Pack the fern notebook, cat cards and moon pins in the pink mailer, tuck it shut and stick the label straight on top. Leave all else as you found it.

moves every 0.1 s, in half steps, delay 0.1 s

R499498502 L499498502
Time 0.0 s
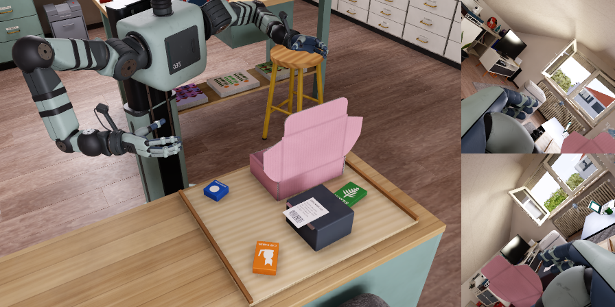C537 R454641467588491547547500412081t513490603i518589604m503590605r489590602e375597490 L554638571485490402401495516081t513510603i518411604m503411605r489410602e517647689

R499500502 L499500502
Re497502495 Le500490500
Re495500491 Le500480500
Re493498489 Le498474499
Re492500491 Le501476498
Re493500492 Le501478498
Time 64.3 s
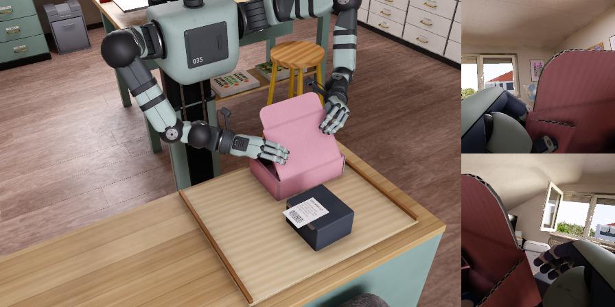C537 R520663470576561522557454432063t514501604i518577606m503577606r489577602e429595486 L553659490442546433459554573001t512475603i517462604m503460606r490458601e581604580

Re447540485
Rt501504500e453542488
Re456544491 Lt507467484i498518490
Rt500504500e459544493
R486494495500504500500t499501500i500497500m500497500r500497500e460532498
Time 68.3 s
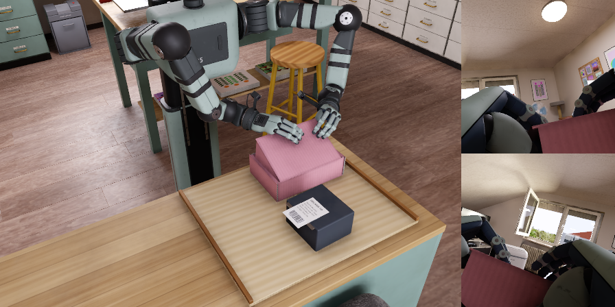C537 R535669495579561494539443428054t510502604i518568605m503569605r489569602e458596497 L550667496446539425465570562003t510476604i517464603m503458606r490455602e584620581

Rt500504500i500499500r500499500e509508506
R496498496t502509501i500496500m500498500r500495500
Rr500494500
Rt501509500i500496500m500498500r500499500
Rt501509500r500498499 Lt508481494i499506497m501510495r501504498
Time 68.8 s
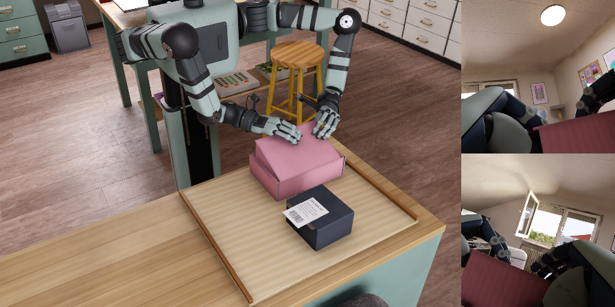C537 R534669496579561493539442428050t512503605i518565605m503567605r490568603e463597500 L549668496446538425466572561003t510476604i517464603m503458607r489454602e584622581

R497498497501500499500 L494514503t500499500i500499500m500501500r501500500e501502504
R499498496503500500500r500499500 L496512501t500501500m500499500r500499500e504506513
Rr500499500 Le503506511
R499498496501500501500t500506500i500501500 L499506499t501500499i500500501m500499499r499499500
R500498497503500500500t500504500i500502500r500499500 Lt501500499m500499499r500499500
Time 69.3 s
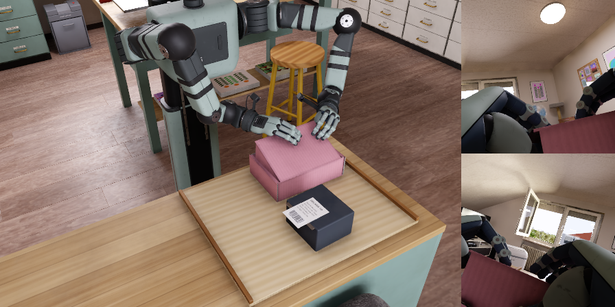C537 R534670496579562494539443428047t513505605i518564605m503567605r490568602e461597498 L549668496446539426466570562007t509479604i517461604m503456607r489452602e585623583

R499498496504500501500t500503500m500501500 L503506503t502503499i500496501m500495499r500495500
R499498496504500501500t500502500i500502500r500499500 L510506510t503505500i500487501m500490498r500491500
R497500497504500501500t500502500 L519504521t504506501i500479501m501489498r500491499
R499500499504500501500r499500500 L524500529500500500500t504504501i500479498m500490499r501491499
R497502500506500503500t499502500i500501500 L529496534t503502501i500489499m500496501r501496500
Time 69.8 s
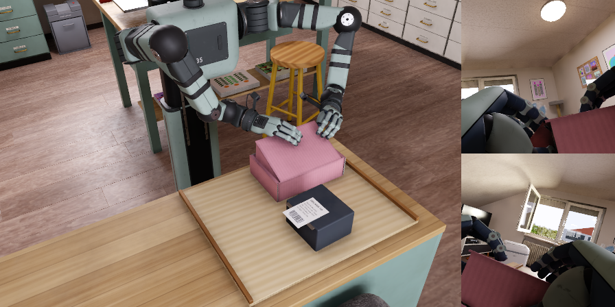C537 R534669496578563497540447425050t514504604i518566605m503568605r490569602e456597496 L552669499445540426466569563027t512485604i517447606m504445604r489443602e585623586

R497502500509500506500 L533494538t501499501i500499500m500499501r500500501
R496504501513500507500i500501500r499500500 L537492539501500499500t499497501i500504501r500503501
R494506506517500508500 L540492536506502497500t499496500m500501500
R493508507521500512500t500502500i500503500m500502500r499500500 L536486526511508494500t499495500r500502500
R492508509526500514500t500503500i500503500m500503500r500498500e454512478 L526478517520512491500
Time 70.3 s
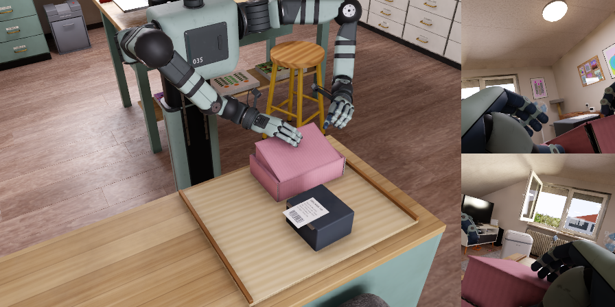C537 R534670496574567504543457420050t513505604i518567605m503568605r489573602e448598491 L563668508445543428467568565028t513484605i517443605m503443605r490442602e587619596

R492510509526500514500i500503500e466510483 L513474507522514488500t500496500
R493508507519500510500r500495500 L503482503517510491500t500497500e495458517
R494504503507500504500r500494500
Rr500493500
hold
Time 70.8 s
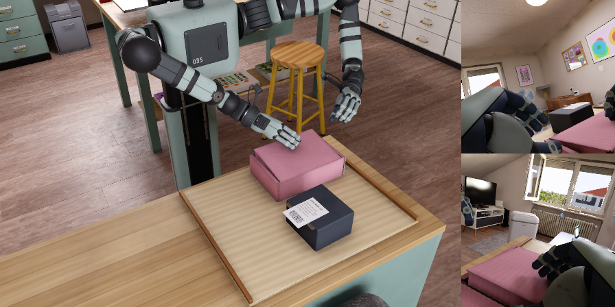C537 R533672498568572514546473415050t513508604i518570605m503571605r490574602e440599488 L565665510443555439477561576023t513479605i517443605m503443605r489443602e587608603

R497498500r499493500
Rr499493500
hold
R497500503
Rr499495500
R497504503503500500500 L497496500501502499500
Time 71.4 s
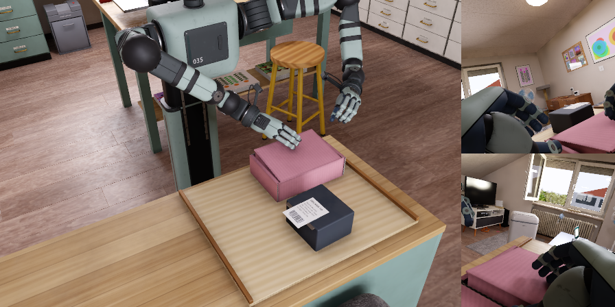C537 R533672498568572514546473415050t513508604i518570605m503571605r490570602e440599488 L566665510443555439477561576023t513479605i517443605m503443605r489443602e587608603

R496510504511500506500 L497486500510506496500
R494512503517502508500 L496480499515508493500
R493510502516502507500r500497500 L494478497517510491500
R496506501511500506500r500498500 L494482497517510491500
R497500500r500499500 L494484494517508491500
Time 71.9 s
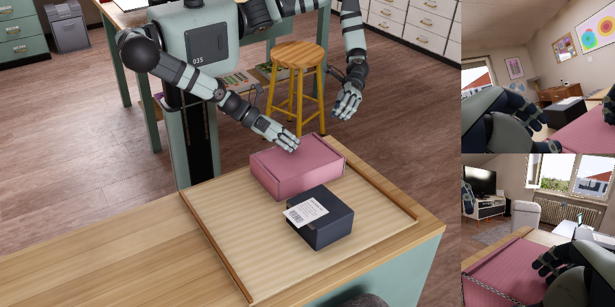C537 R532674499565573521546484413050t513508604i518570605m503571605r490568602e440599487 L565661510442564449485553583023t513479605i517443605m503443605r489443602e585601602

R494494500r499499500 L484490487517510491500
R487474496r499499500 L463498469521514490500
R481454490r499500500 L444504451527516487500
R477446489r500502500 L436508443528516486500
R479454490r500503500 L441506451525514488500
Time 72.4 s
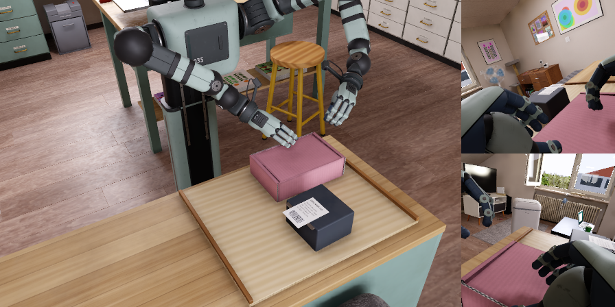C537 R530668497564574522547486413050t513508604i518570605m503571605r489568602e436595488 L557662503444578470500536593023t513479605i517443605m503443605r489443602e580590592

R487474496 L466504475515508493500
hold
R501496504
hold
L499498501
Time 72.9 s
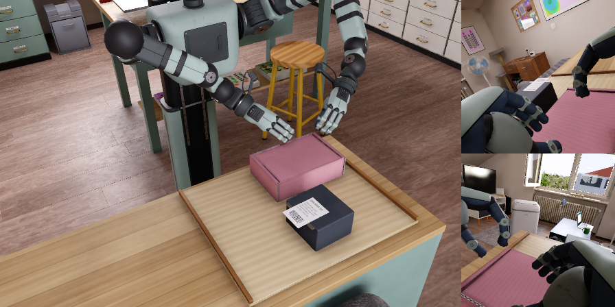C537 R528663497564573522547486413050t513508604i518570605m503571605r489571602e432590489 L552663498447582481507527596023t513479605i517443605m503443605r489443602e574585582

hold
R496498499 L496498499
R496498499 L497498497
hold
hold
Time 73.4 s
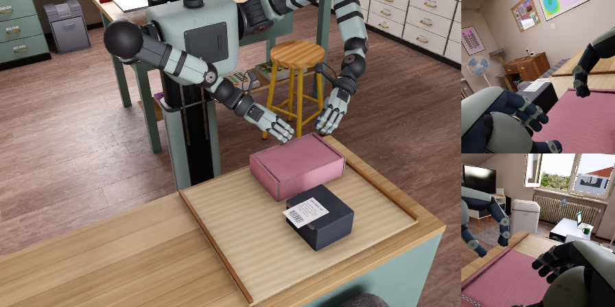C537 R528663496564573522547486413050t513508604i518570605m503571605r489571602e431590489 L552663497447582480507527596023t513479605i517443605m503443605r489443602e574586581

hold
Rt500499500i500502500m500498500
Rt499495501i498507501m500487495r501492498
Rt500489500i497513500m501473481r501476488
Rt501488500i496513499m501470466r502465469
Rt500487498i496511497m501480465r502473461
Rt500491498i498507498m500492480r502487467
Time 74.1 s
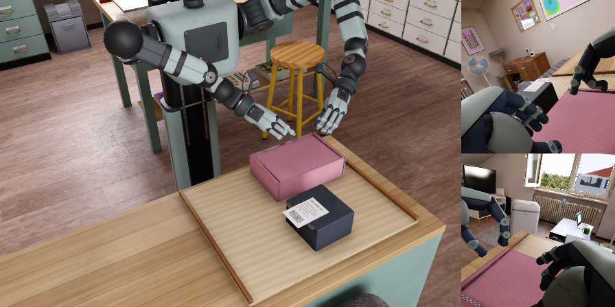C537 R528663496564573522547486413053t513497605i515584605m504540579r490540582e431590489 L552663497447582480507527596023t513479605i517443605m503443605r489443602e574586581

Rm501498493
Rm501500495r500500493
hold
R497498497t500506502i500493502m500500497
R493498470489494497500t500510502i500490502 L497498497
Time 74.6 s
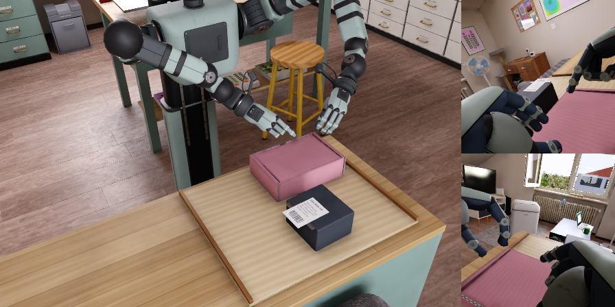C537 R528663496564573522547486413061t513490603i513589604m505537563r492534556e431590489 L552663497447582480507527596023t513479605i517443605m503443605r489443602e574586581

R485496438476488496500t500513501i500488501 L497498494
R481496420470484493500t500512500i500489500 L496498493
R481496417469484492500t500509500i500489500 L496498496500502500500
R481496417467484493500t500509500i500489500e459536485
R481494420467484493500t500510500i500489500
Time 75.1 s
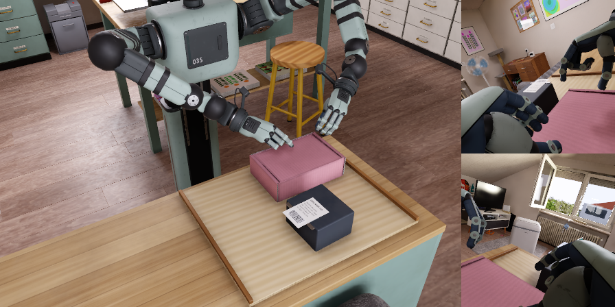C537 R524662478565575513555465424035t513506605i513571605m505537563r492534556e422595486 L551663496446582481507527596023t513479605i517443605m503443605r489443602e574586580

R482496421467484493500t500510500i500495500 L499498504
R482496421467482493500i500495500
R482496418467482493500t500502500
R482496418470484493500t500499500i500499500
R483496420470486493500t500505499i500494499m500500499r500500499
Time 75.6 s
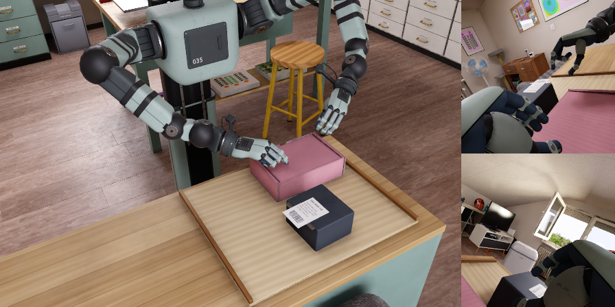C537 R520661455569573501562442448020t513516605i513562605m505537562r492534556e416603484 L551662496446582481507527596023t513479605i517443605m503443605r489443602e574586581

R483496420469484492500t500501500i500499500m501500500
R483496420467484493500t500504499i500496499m500500499
R482496418467484493500t500499500i500502500m500500501
R485494424470484493500
R485494429473486493500e533590498
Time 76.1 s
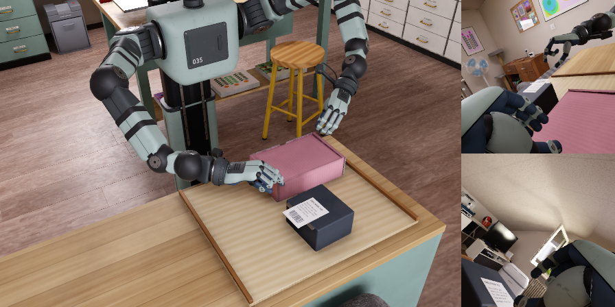C537 R516660432573567491564427477016t513519604i513559605m505536562r492534555e419614481 L551662496446582481507527596023t513479605i517443605m503443605r489443602e574586581

R488496449480492495500
R490500476490498499500
R496496499
hold
hold
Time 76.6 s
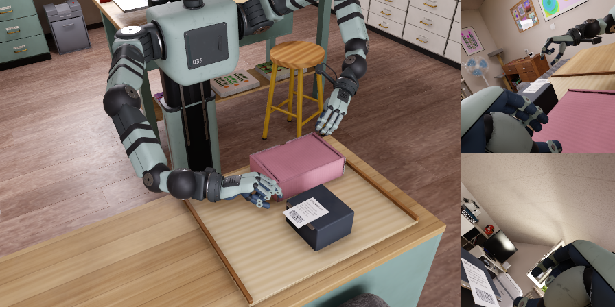C537 R514660423575565488564424489018t513518604i513561605m505536563r492534555e424627481 L551662496446582481507527596023t513479605i517443605m503443605r489443602e574586581

hold
R500498503
R500498506 L500500503
hold
R500496506 L500500503
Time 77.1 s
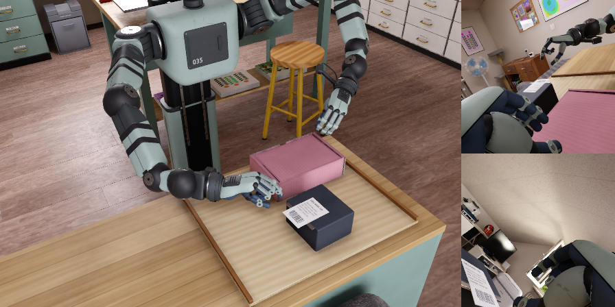C537 R514660424575564488564424489018t513518604i513561605m505536563r492534555e424627481 L552663496446582481507527596023t513479605i517443605m503443605r489443602e574586581

hold
hold
R507524504
R514548505500502500500
R520556505
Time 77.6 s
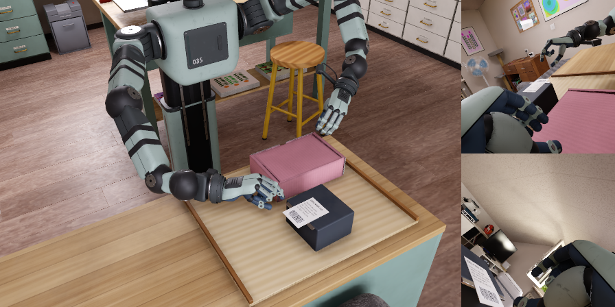C537 R516663424575565488564424489018t513518604i513561605m505536563r492534555e425629482 L552663496446582481507527596023t513479605i517443605m503443605r489443602e574586581

R523548503
R525534503
R527520504
R530506504
R528502502
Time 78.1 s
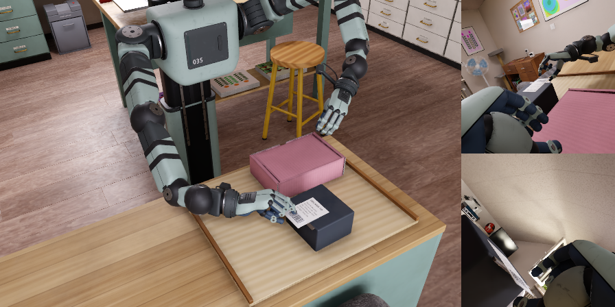C537 R523673423575564487563424489018t513518604i513561605m505536563r492534555e437644487 L552663496446582481507527596023t513479605i517443605m503443605r489443602e574586581

R517500503500502500500
hold
hold
hold
hold
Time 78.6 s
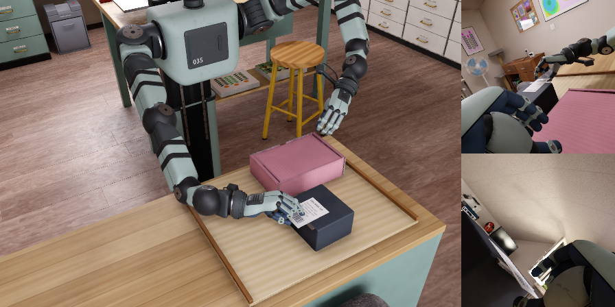C537 R526674423575564487563424488018t513518604i513561605m505536563r492534555e443647490 L552663496446582481507527596023t513479605i517443605m503443605r489443602e574586581

Rt500502500
Rt500505500i500496500
hold
Rt500504500
Rt500504500i500496500
Ri499497500
Rt499504500i499497500
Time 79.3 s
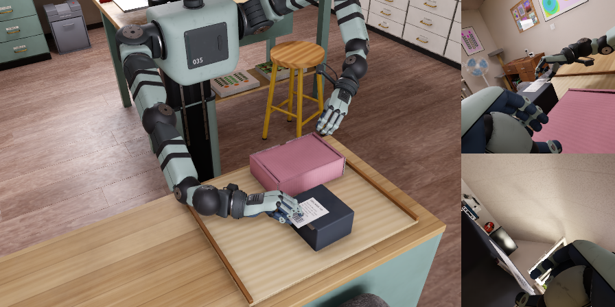C537 R526674423575564487563424488011t513523604i513557605m505536563r492534555e443647490 L552663496446582481507527596023t513479605i517443605m503443605r489443602e574586581

Rt500504500i500496500
Rt500504500
Rt500504500i500496500
Rt500504500i500496500
Rt500504500i501496500
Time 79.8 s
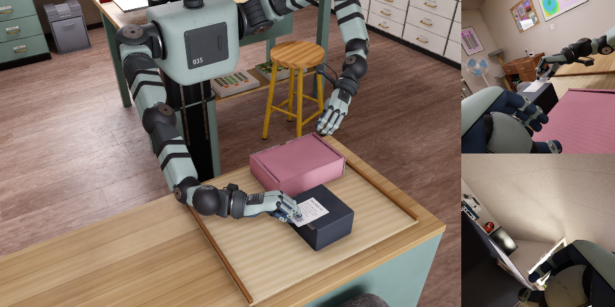C537 R526674423575564487563424488002t513529604i513552605m505536563r492534555e443647490 L552663496446582481507527596023t513479605i517443605m503443605r489443602e574586581

Rt500504500i501496500
Rt500504500i501496500
Rt500505500i499500500
Rt500503499i500496499m500500499
Rt500506497i501492497m500500498r500500498
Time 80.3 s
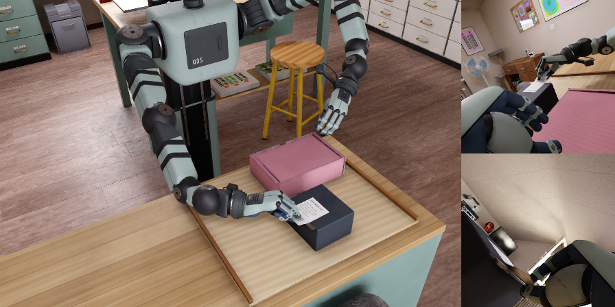C537 R526674423575564487563423488000t513533605i514548606m505536563r492534555e443647490 L552663496446582481507527596023t513479605i517443605m503443605r489443602e574586581

Rt501509496i502487495m500500497
Rr500500498
Rm500500497r500500498
Rr500500498
Rm500500497r500500498
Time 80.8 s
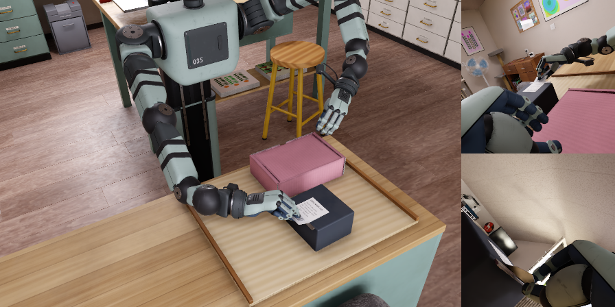C537 R527673423575564487563423488000t513536604i514547605m505537560r492534553e443647490 L552663496446582481507527596023t513479605i517443605m503443605r489443602e574586581

Rr500500498
R494496506m500500497r500500498 L497500500
R492482503r500500498e481482487 L494504489
R490464502e467462476 L490510479
R489440500m500500498r500501498e459440471 L491508483
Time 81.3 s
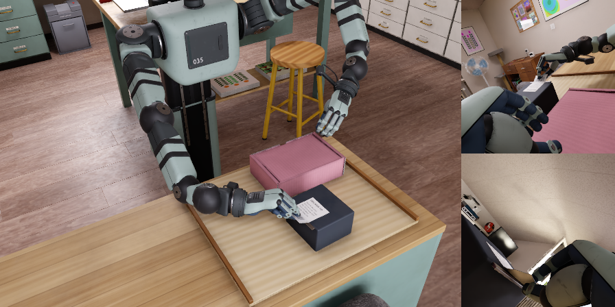C537 R527672423575565487563424488000t513536604i514546605m505537555r492534549e442646489 L552664495446582481507527596023t513479605i517443605m503443605r489443602e574587580

R490428507499500499500t501508497m500500498
R498430528
R505442552497498500500m500501499r500501499
R511456578496498499500
R515470596494496497500
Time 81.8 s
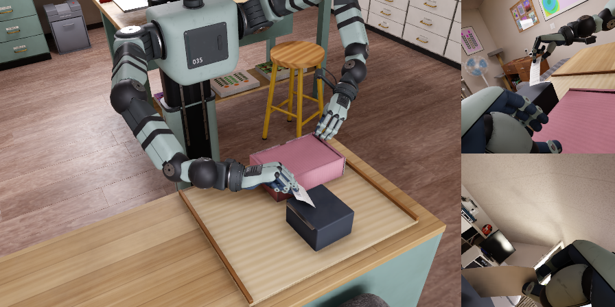C537 R526656429576564486563423490000t513536604i514545604m506537553r492535547e429624482 L551665493446582481507527596023t513479605i517443605m503443605r489443602e574588577

R515480604493496499500
R515484607490494499500e480462503
R515490607487494496500
R517496606484492496500
R517504606480490495500
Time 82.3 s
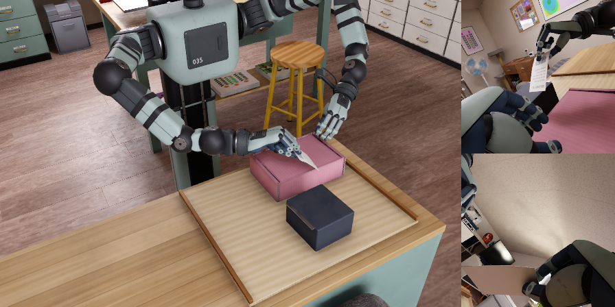C537 R531652457578560482561421499000t513536604i514545604m506538553r492536547e422610482 L551665493446582481507527596023t513479605i517443605m503443605r489443602e574588577

R515510607476488493500
R515514607474488495500
R514514597476490493500
R506508562484494496500
R500504523
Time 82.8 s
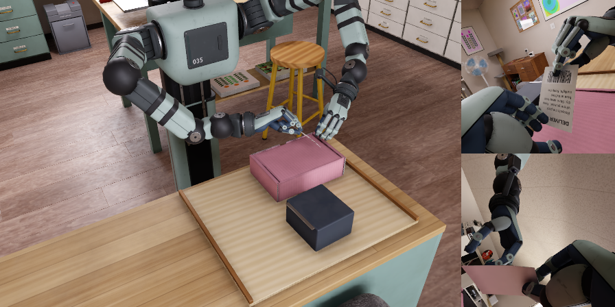C537 R536655483582552478556420521000t513536604i514545604m506538553r492536547e428610482 L551665493446582481507527596023t513479605i517443605m503443605r489443602e574588577

R497498503499498499500
hold
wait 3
L497498503
L497496503
hold
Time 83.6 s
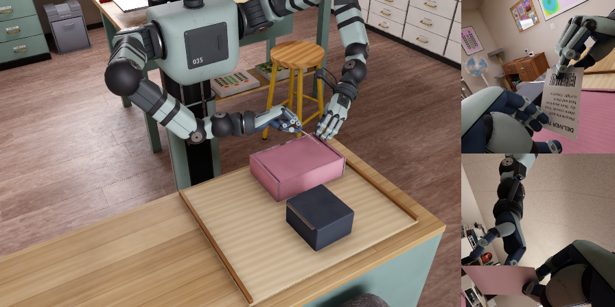C537 R536655484583551478556420523000t513536604i514545604m506538553r492536547e429611482 L551665493446582481507527596023t513479605i517443605m503443605r489443602e574588577

hold
hold
R490516496510502498500 L494502503
R483534492517504497500 L490506502
R483538492516504496500 L487508499
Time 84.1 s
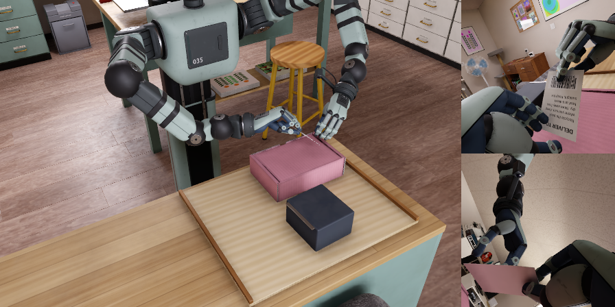C537 R535657483583552480555419519000t513536604i514545604m506538553r492536547e428612482 L551665494446582481507527596023t513479605i517443605m503443605r489443602e574588578

R487534496511502497500 L489508497
R489530497 L489508497
R490528499 L489506497
R489526497 L487506499
R486526495 L489506497500498500500
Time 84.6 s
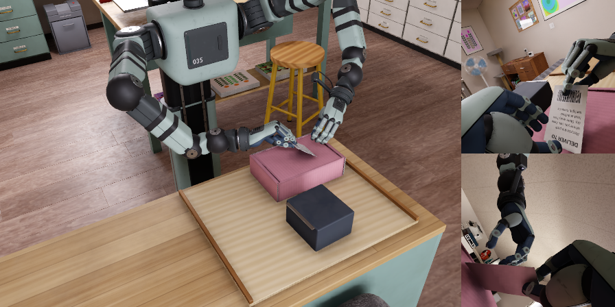C537 R532666482584552482554417513000t513536604i514545604m506538553r492536547e428620481 L548667492446582481507527596023t513479605i517443605m503443605r489443602e574589575

R483526495 L489508497
R483524495 L490506499
R489514497 L494504500
R494504500
R499500501
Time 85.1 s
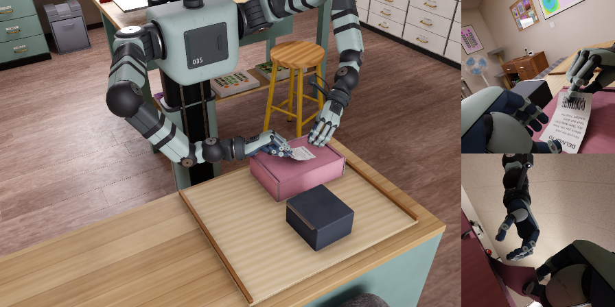C537 R529671480584552482554417513000t513536604i514545604m506538553r492536547e427625481 L546669491446582481507527596023t513479605i517443605m503443605r489443602e573590574

hold
L494500500
L477508492
L462518485
L466524486
